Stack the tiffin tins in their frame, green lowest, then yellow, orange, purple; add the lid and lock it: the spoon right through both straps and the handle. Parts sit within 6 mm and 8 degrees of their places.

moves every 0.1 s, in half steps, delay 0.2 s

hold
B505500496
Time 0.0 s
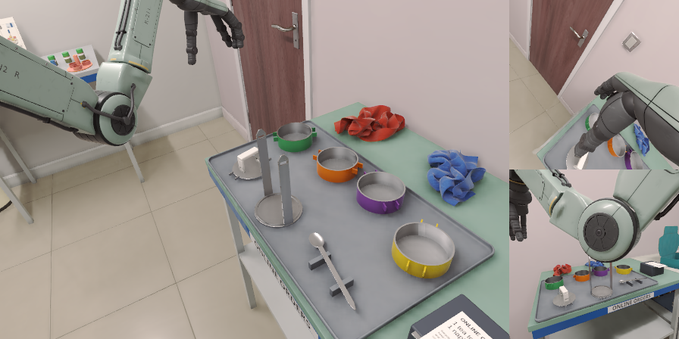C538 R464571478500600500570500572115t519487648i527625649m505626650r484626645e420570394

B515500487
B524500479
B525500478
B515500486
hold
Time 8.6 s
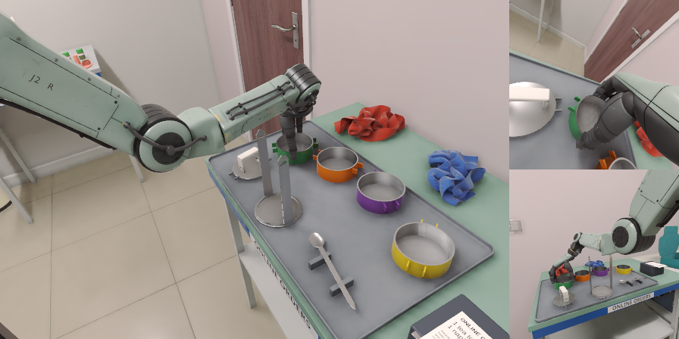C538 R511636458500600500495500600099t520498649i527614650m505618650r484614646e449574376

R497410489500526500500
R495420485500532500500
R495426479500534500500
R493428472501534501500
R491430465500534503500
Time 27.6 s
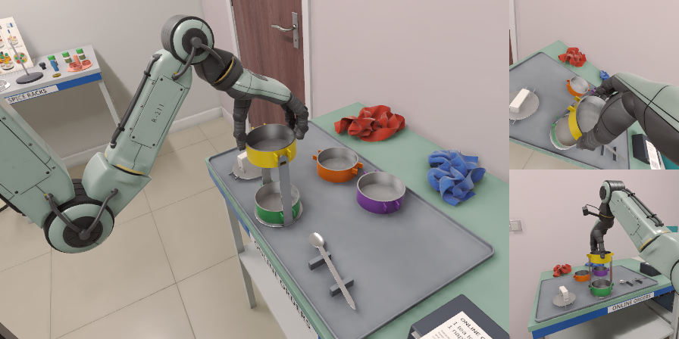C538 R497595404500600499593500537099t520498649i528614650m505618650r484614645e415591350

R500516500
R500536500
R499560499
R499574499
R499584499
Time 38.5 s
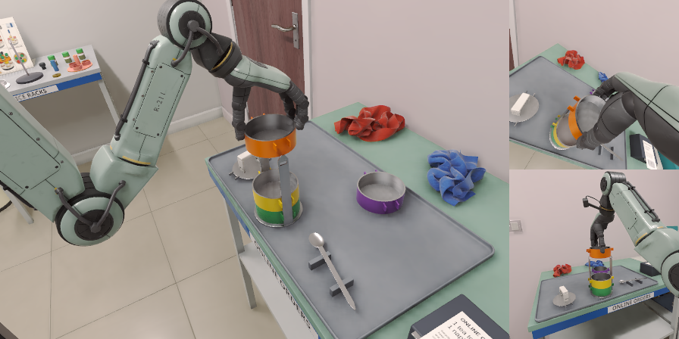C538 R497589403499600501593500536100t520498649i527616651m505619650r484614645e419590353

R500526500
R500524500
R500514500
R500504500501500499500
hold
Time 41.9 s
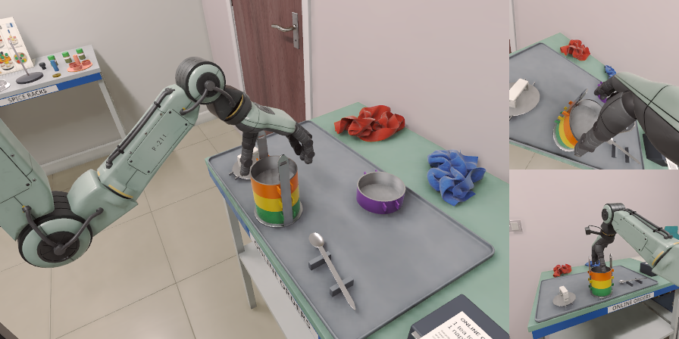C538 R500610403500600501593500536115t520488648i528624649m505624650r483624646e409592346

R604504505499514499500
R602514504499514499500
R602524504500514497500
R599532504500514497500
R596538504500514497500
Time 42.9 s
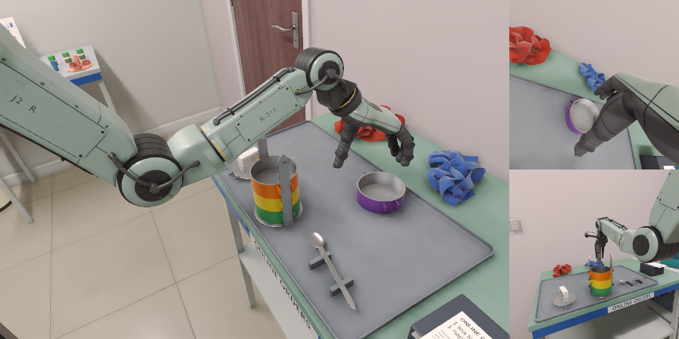C538 R553619405498600500599502513115t520488648i528624649m505624650r483624646e448579362

R504520501
R500510500
hold
hold
R499502501
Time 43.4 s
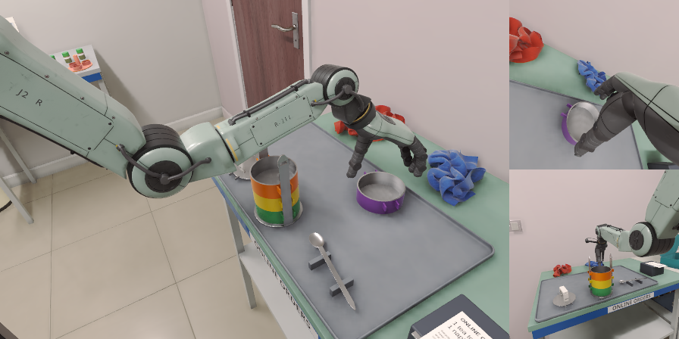C538 R559626405500600500599500511115t520488648i528624649m505624650r483624646e452577363

hold
hold
R500510500
R500526500
R500538500
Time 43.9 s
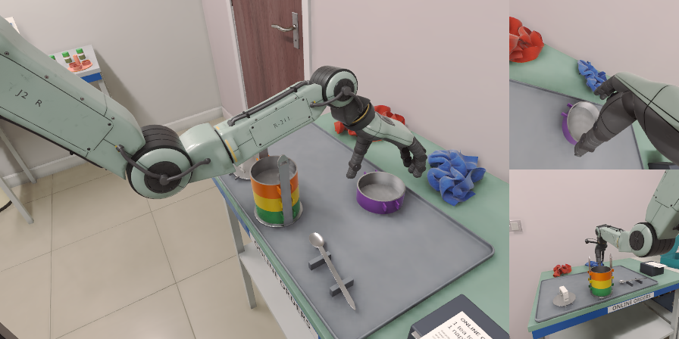C538 R559626405500600500599500511115t520488648i528624649m505624650r483624646e451577363

R500544500
R499536499
R499524499
R500512500
hold
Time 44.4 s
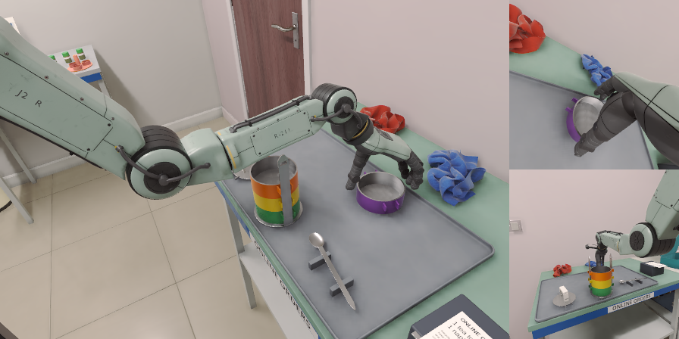C538 R559636405500600500599500511115t520488648i528624649m505624650r483624646e451577363

hold
Rt500503501i500499500
R499502501t500507501i500495501m500496500r500497500
R499504501t500507501i500494501m500495500r500496500
Ri500495500m500495500r500496500
Rt500503500i500496500m500495500r500496500
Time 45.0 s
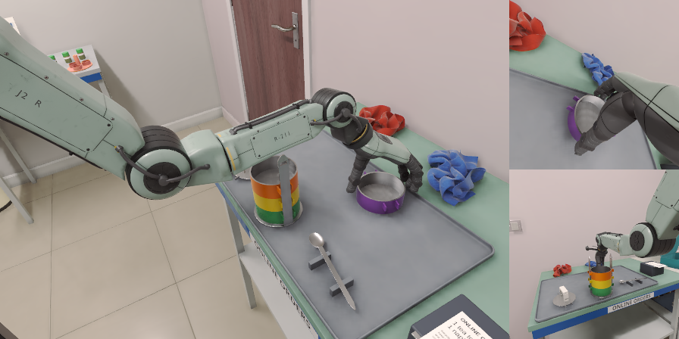C538 R559637405500600500599500511112t520491649i528622650m505623650r483624646e451577363

Rt499499500i500499500m500499500r500495500
Rt500510501i500497501m500498500r500495500
Rt500522503i499490502m500495501
Rt501531502i499485502m500492501
Rt501528501i499484502m500490500r500499500
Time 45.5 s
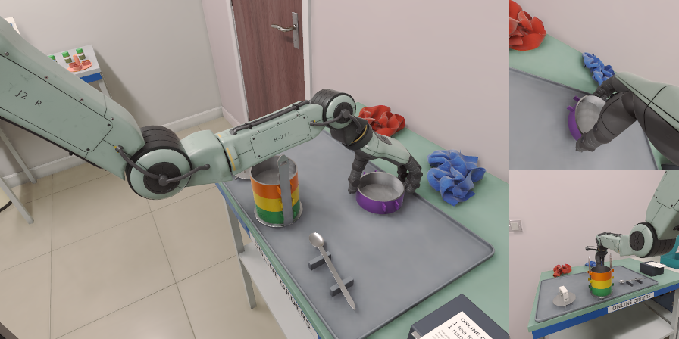C538 R559638405500600500599500511104t520495649i528617650m505619650r483616646e451577363

Rr501495500
Rt500526501m501489500
hold
Rr500495501
hold
R500496500
R493482499
R484464499
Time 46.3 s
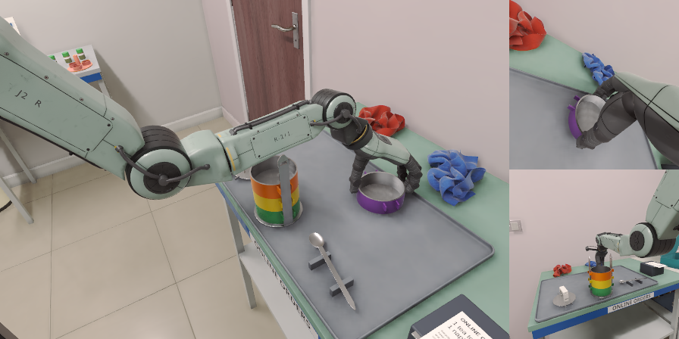C538 R559638405500600500599500511100t520499650i527616651m505619650r483614646e451577363

R472440498500496500500
R459420498500494500500
R449414499499492501500
R443414500499490501500
R439418498499488501500
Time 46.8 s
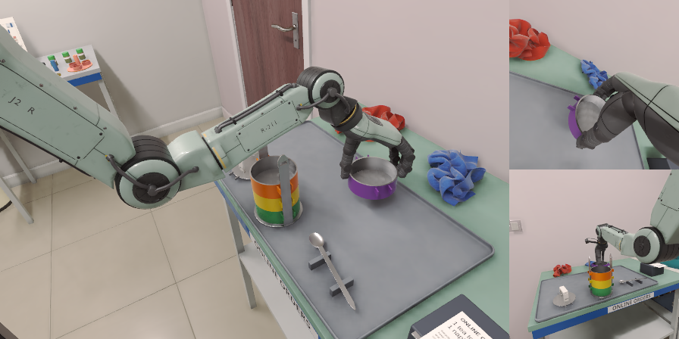C538 R552623405501600500599499514100t520499650i527616651m505619650r483614646e446580361

R436422496499488501500
R432424497500490503500
R429426498500490503500
R426428498499488501500
R423432498500488503500t498526501i500484502r501497500
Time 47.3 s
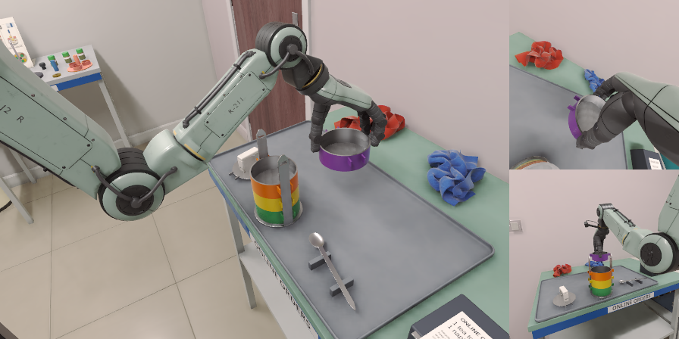C538 R534601405501600500597499523100t520499650i527616651m505619650r483614646e438584359

R422436496500490503500
R418440495499490501500
R412448495497490503500
R412462498499490504500
R426488498500492503500
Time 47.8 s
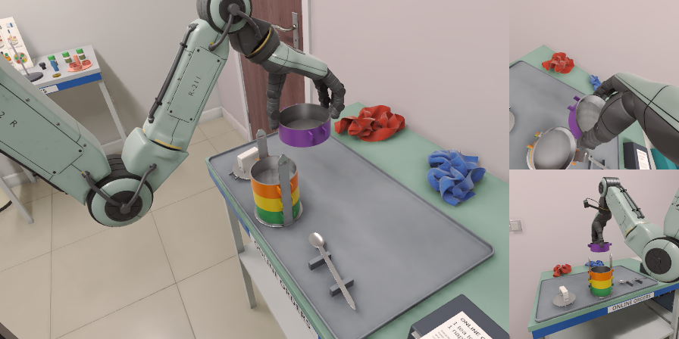C538 R512583404501600500594499533100t519499650i528616651m505619650r484615645e432586358

R445510498
R469520499
R490518499t500526501r500496500
R499512501
R500508500
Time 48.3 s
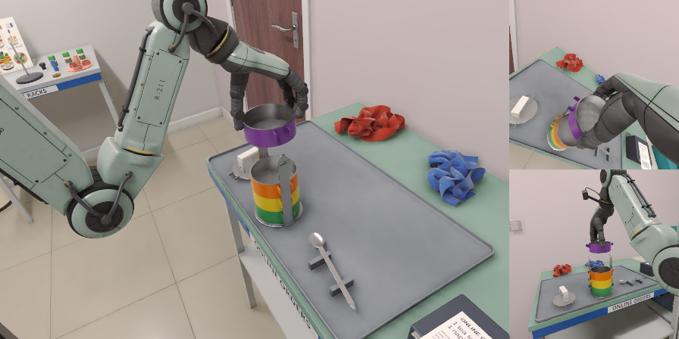C538 R497583403500600500593500537100t519499650i528616651m505619650r484615645e423589355

hold
hold
hold
R500500500
R500502500501500501500t501527501i499485502r500495501
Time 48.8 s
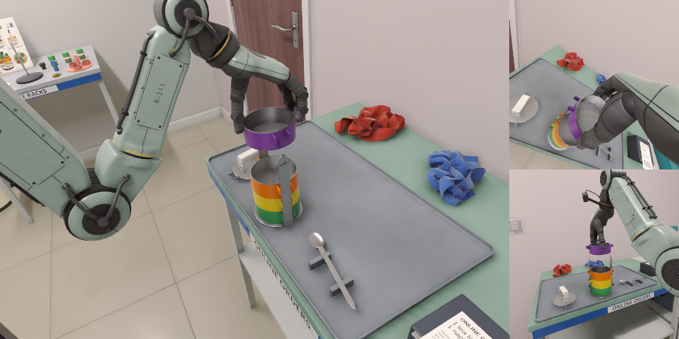C538 R497584403500600500593500537100t519498650i528616651m505619650r484614645e422590355

R500506500501502501500
R499508499
R499508499
R500508500
R501508501
hold
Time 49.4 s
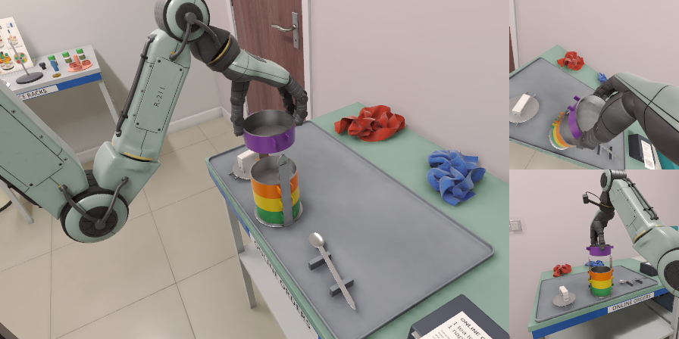C538 R496586403499600501593500536100t520498650i528616651m505619650r483614646e421590354

hold
hold
R499500499
R499502499499498499500
R500506500
R500510500
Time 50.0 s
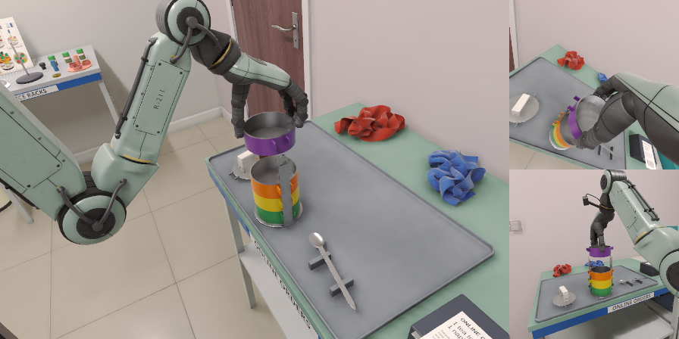C538 R496587403499600501593500537100t520498650i528616651m505619650r483614646e420590353

R500516500
R500518500
R500518500
R500520500
R499522499
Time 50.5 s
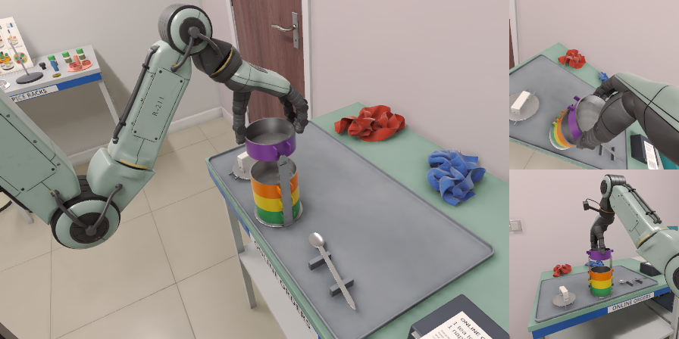C538 R497591403500600500593500537100t520498650i528616651m505619650r483614646e418591352

R500518500
R500510500
hold
hold
hold
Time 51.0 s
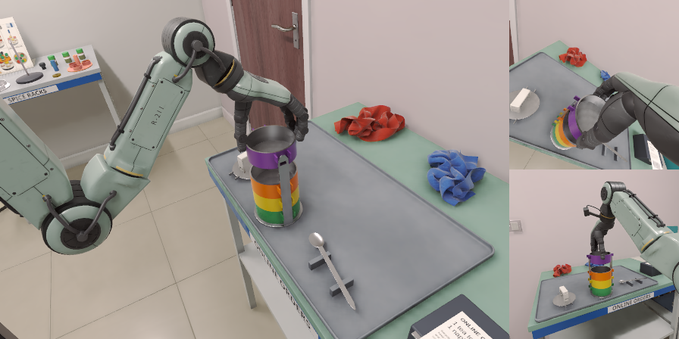C538 R497596403500600500593500537100t520498650i528616651m505619650r483614646e415591350

R499514499
R499530499
R500538500
R500538500
R500530500
R500518500
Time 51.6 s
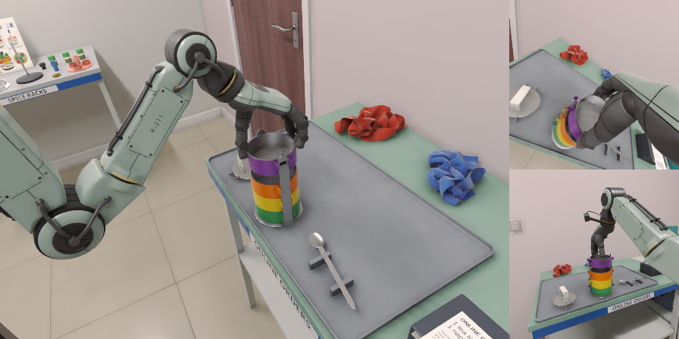C538 R496601403500600500593500537100t520498650i528616651m505619650r483614646e412592347

R500510500
R499506499
R499504499
R500502500
hold
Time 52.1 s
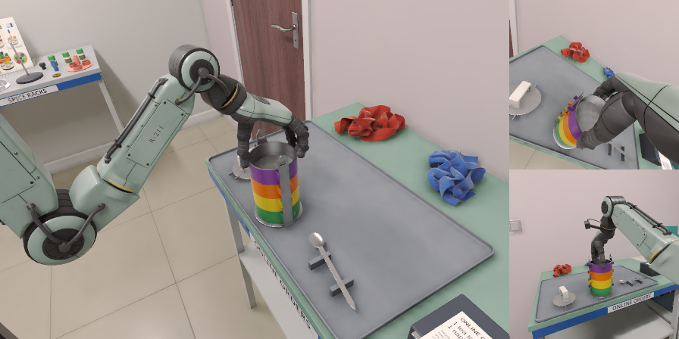C538 R496606403500600500593500537100t520498650i528616651m505619650r483614646e409592346

hold
R500500500t500513501i499493501m500495500r500498500
R500498500t501500500i500499500m500499500r500499500
Rt500499500i500501500m500501500r500501500
hold
Ri500501500m500502500r500502500
Rt500500501i500501500r500502500
Rt500496500i500500501m500505500r500505500
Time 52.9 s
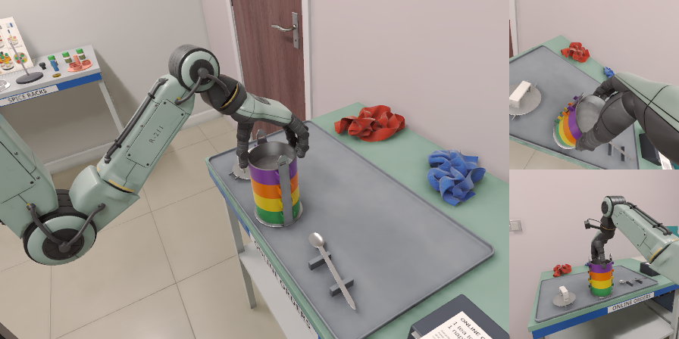C538 R496606403500600500593500537104t520495649i528618651m505620650r483615646e409592346

Rt500494498i500505499m500504500r500508500
Rt499497499i500503499m500499500r501500500
R499486501t499503500i499497499m500493500r501494500
R497466503500498500500t499508500i500500499m500490500r500489500
R495448509500488500500t500511500i500504499m500490500r500489500
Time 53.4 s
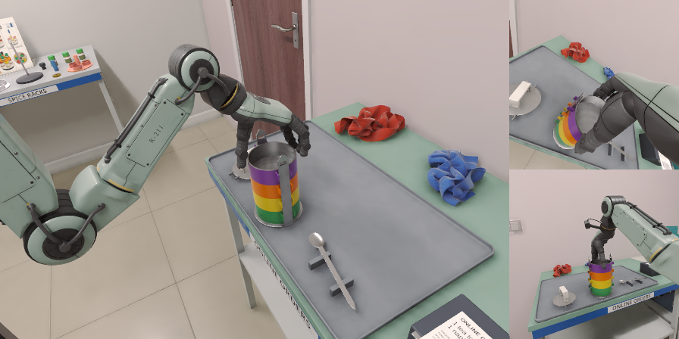C538 R496606403500600500593500537111t520491648i528619651m505623650r484619646e409592346

R494440516500476500500t500510500m500502500r500489500
R492446520500470500500t500510500r500490500
R491460524500466500500t500510500r500490500
R489472530501464501500t500511500r500490500
R485480535500464503500t500510500r500489500
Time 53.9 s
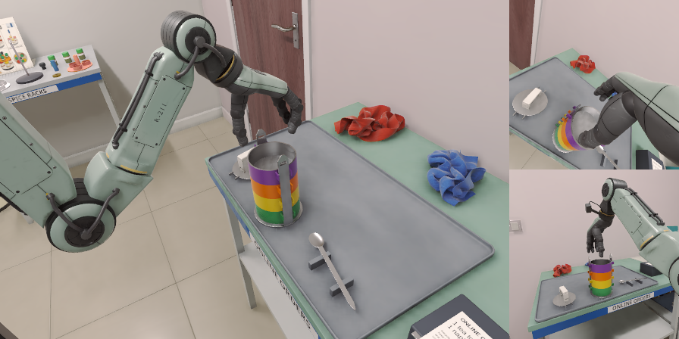C538 R495592407501600500584499554095t519507649i527623650m505619650r484602646e416591350

R483488536500464500500t500509500r500489500
R485494537500464500500t500509500r500494500
R485500537501464501500t500508500r500495500
R485506537501466501500t500507500
R483510536501466501500t500496500i500499500m500499500r500513501
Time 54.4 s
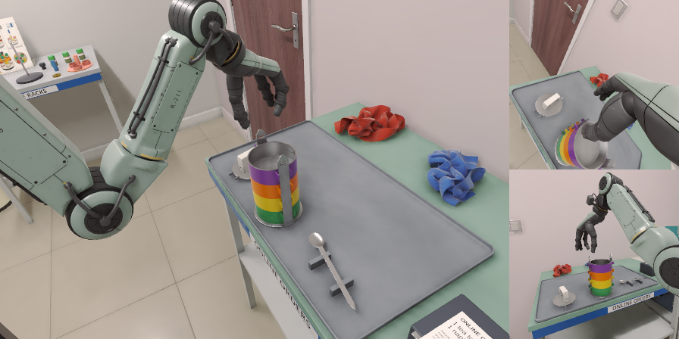C538 R491588417500600500560500580081t520522649i527623650m505620650r484587646e423589355

R483514536500464500500t500506498i500492502m500495500r500529500
R485518535500464500500t500498500i500500499m500498500r500496499
R486520533501466501500t500500501i500501498m500496500r500489498
R487522532501466501500t500499501i500501498m500494500r500493499
R487524529500464500500i500494498m500491500r500501499
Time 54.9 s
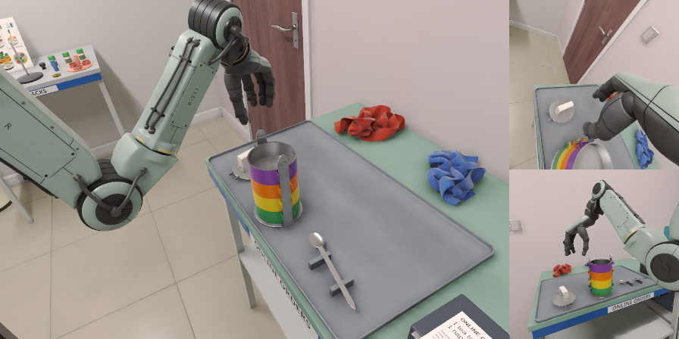C538 R486592427500600500529500596072t520525648i527615652m505617650r484596647e427588358

R487526529501464499500i500492499m500489500r500498500
R488528527503466500500t500501500i500491500m500489500r500495500
R488530525501466501500t500501500i500490500m500489500r500495500
R490532523500466500500i500490500m500489500r500495500
R490534523500466500500t500502500i500489500m500489500r500496500
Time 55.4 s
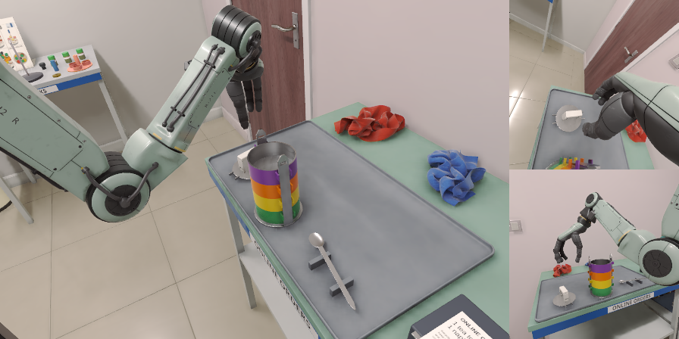C538 R483599435500600500495500600060t520525649i527606650m505602650r484589645e430587361

R491534522500464500500t500502500i500490500m500489500
R491536519500464500500t500503500i500489500m500495500
R492536517501466501500i500489500m500495500
R492538515501466501500i500495500
R496540513500464500500t500503499m500499500
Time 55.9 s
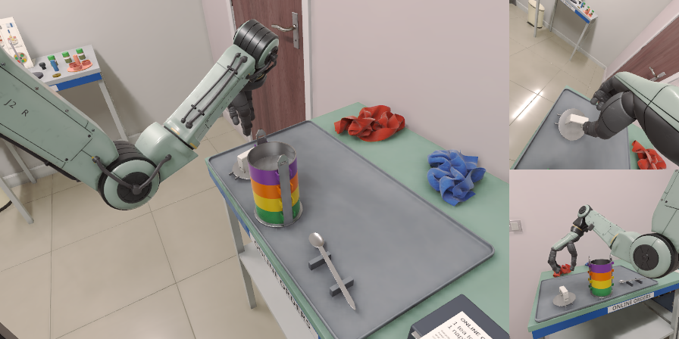C538 R480609441500600500462500592041t520528649i527589650m505587650r484585645e434584366

R495544512500468500500t500500499i500499500m500499500
R496548510501474499500t500499500i500498500
R497540506501484499500
R499528501500494500500
R500516500500498500500
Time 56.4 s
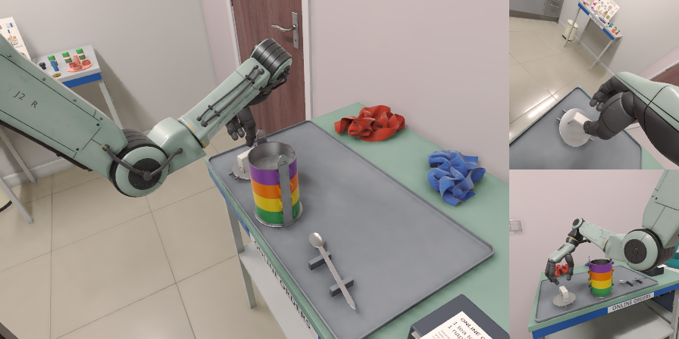C538 R479622445500600500436500577036t520529648i527584650m505584650r484585645e437581370

R501508499
hold
hold
hold
R500512500
R501526499
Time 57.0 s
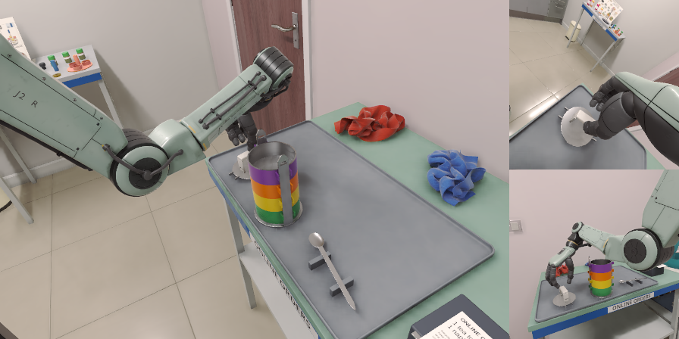C538 R479625445500600500435500576036t520528649i527584650m505584650r484585645e438581370

R501532499
R500530500
R500522500
R499512499
R500504500
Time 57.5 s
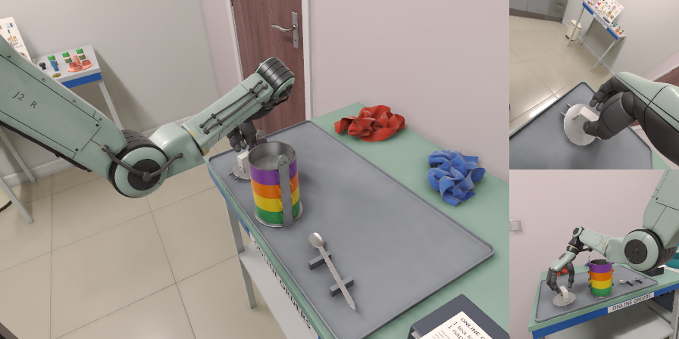C538 R479631445500600500435500576036t520528649i527584650m505584650r484585645e437582370

hold
R500500500
hold
Rt500502500i500498500m500498500r500498500
R500502500t500505500i500495500m500495500r500495500
R500504500t500505500i500495500m500495500r500495500
Rt500505500i500495500m500495500r500495500
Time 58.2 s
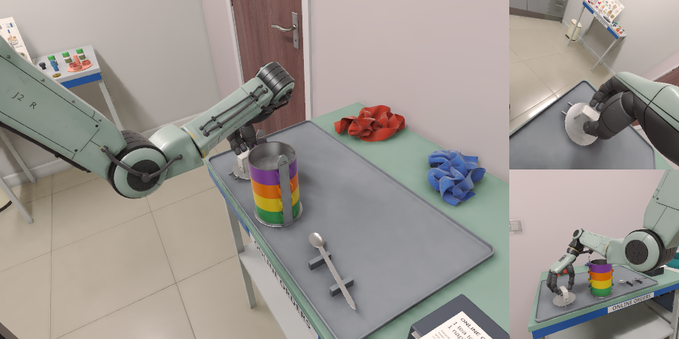C538 R479633444500600500435500576035t520529649i527583650m505584650r484584645e437582370

R500502500t500504500i500495500m500495500r500495500
Rt500504500i500495500m500495500r500495500
R500500500t500504500i500497500m500495500r500495500
Rt500499500i500501500m500495500r500495500
Rt501509497i500494498m500498499r500495500
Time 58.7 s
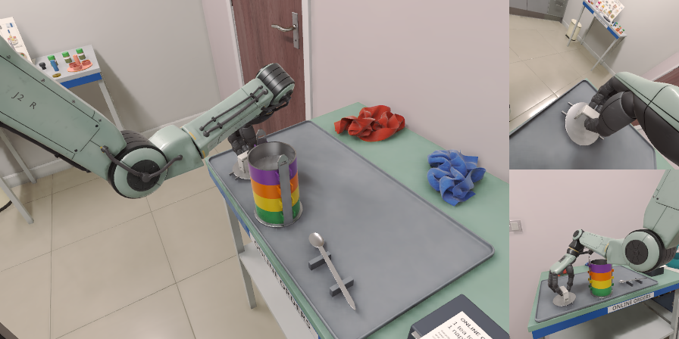C538 R479633445500600500435500576021t520535649i527576650m505576650r484576645e437582370

Rt501519494i500489497m500497498
Rt502527491i500485495m501495497r500497499
Rr500496499
Ri499485495m501494497
hold
hold
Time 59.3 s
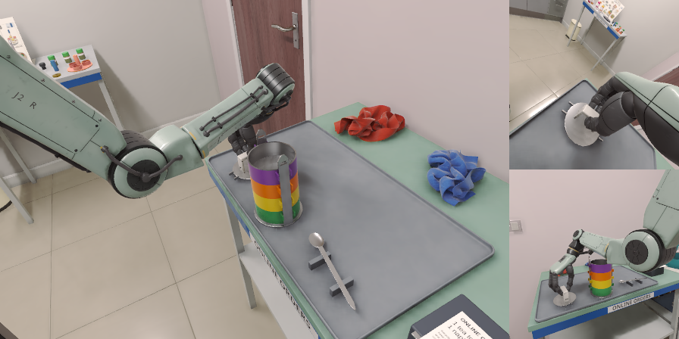C538 R479633444500600500435500576017t521537648i528574650m505573649r484571646e437582370

R500478500t501525491r501496498
R500454500500504500500
R500434500500514500500
R500424497500526500500
R503426497500532500500t500525492i500484495r500498499
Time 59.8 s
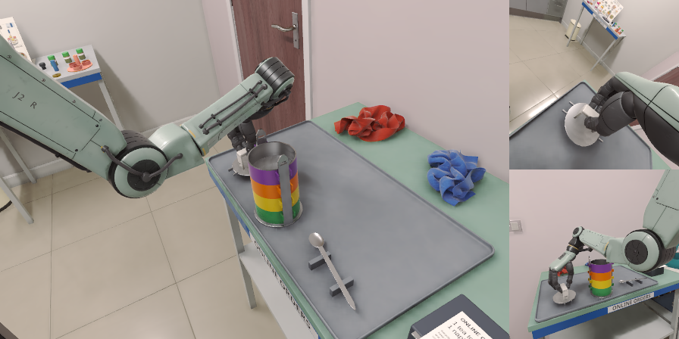C538 R479629445500600500436500577017t521538648i527575650m506573649r484570645e437582370

R503438497500536500500
R503446494499536501500
R504448493499536501500
R504446493500536500500
R504446490500536500500
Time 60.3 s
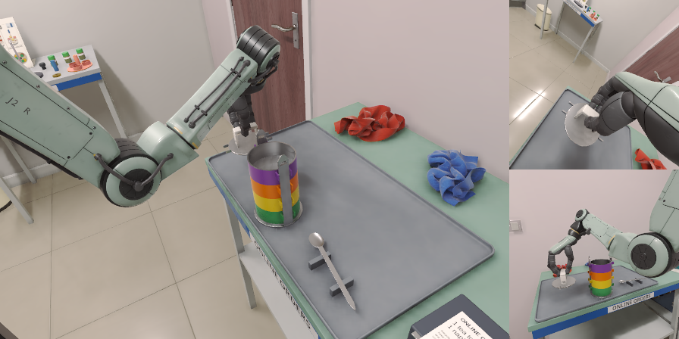C538 R479610443500600500462500593017t521538649i527575650m506573649r484571645e434584367

R504448487500536500500
R506450487500536500500
R509450484500536500500
R509450481500536500500
R509452476499536499500
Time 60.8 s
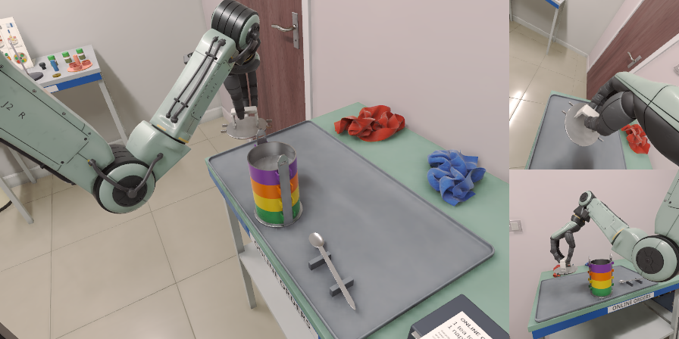C538 R481595440500600500497499600017t521538649i527575650m506573649r484571645e431585365

R510454474499536499500
R513458471500536500500
R516460468500536500500t499525491m500495498
R517464464499536501500
R518468460499536501500
